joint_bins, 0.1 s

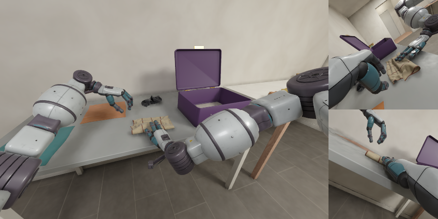R joints -40 135 50 129 3 -71 120, 748 -120 745, 50 8 -86, 87 -2 50, 35, tips 72 128 91, 37 177 119, 6 189 128. L joints 110 15 -37 50 97 -90 -65, 939 25 894, -1 -35 -94, 6 94 -35, 28, tips 21 -34 153, 29 -82 154, 6 -83 155. Torso joints 240. Base. Head -16 28. Camera 277 -25 1215, 85 -24 -47, -28 -96 0

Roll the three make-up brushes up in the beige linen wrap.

128 128 128 128 128 128 128 75 128 128 128 128 128 128 128 128 127 128 128 128 128 128 128 128 60 128 128 128 128 128 128 128 128 128 128 128 128 128 128 128
